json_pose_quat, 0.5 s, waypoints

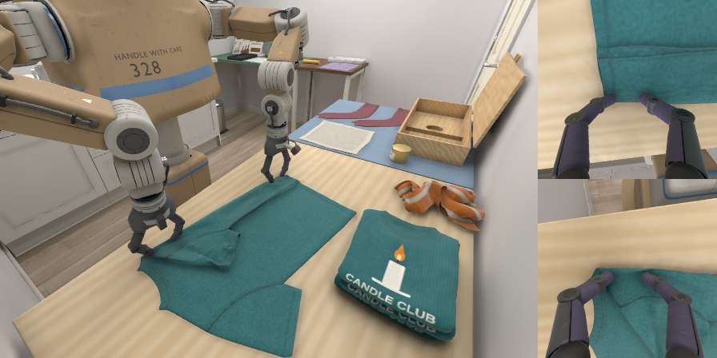R 310 -266 19, -20 3 -98, 16 99 0, 40, tips 0 -29 146, 0 28 147. L 377 119 18, 0 1 -100, -17 -99 -1, 33, tips 0 25 145, 0 -24 146. Base. Camera 740 -439 468, -48 67 -57, 82 57 -1
{"right": {"position": [0.310, -0.266, 0.019], "rotation": [0.103, -0.080, -0.991, -0.007], "gripper": 0.040, "thumb": [0.000, -0.029, 0.146], "index": [0.000, 0.028, 0.147]}, "left": {"position": [0.377, 0.119, 0.018], "rotation": [0.005, -0.996, 0.084, 0.002], "gripper": 0.033, "thumb": [0.000, 0.025, 0.145], "index": [0.000, -0.024, 0.146]}, "base": [0.000, 0.000, 0.000]}

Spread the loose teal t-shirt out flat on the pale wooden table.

{"right": {"position": [0.310, -0.267, 0.024], "rotation": [0.103, -0.079, -0.992, -0.007], "gripper": 0.020, "thumb": [0.000, -0.019, 0.143], "index": [0.000, 0.013, 0.143]}, "left": {"position": [0.378, 0.118, 0.021], "gripper": 0.000, "thumb": [0.000, 0.007, 0.139], "index": [0.000, 0.002, 0.136]}, "base": [0.000, 0.000, 0.001]}
